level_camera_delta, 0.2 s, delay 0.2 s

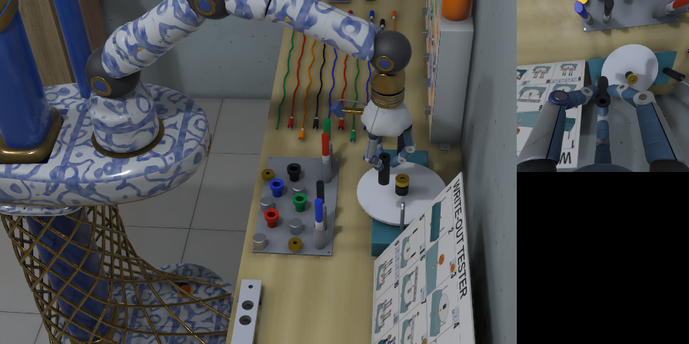R 162 1077 1167, -1 100 1, 67 0 74, 16, tips 0 -16 146, 14 8 146, -14 8 146. Base. Camera 1302, -5 68 73, 100 7 0

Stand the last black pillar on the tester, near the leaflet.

R538516471500495499485t500514493i483490490m515490491
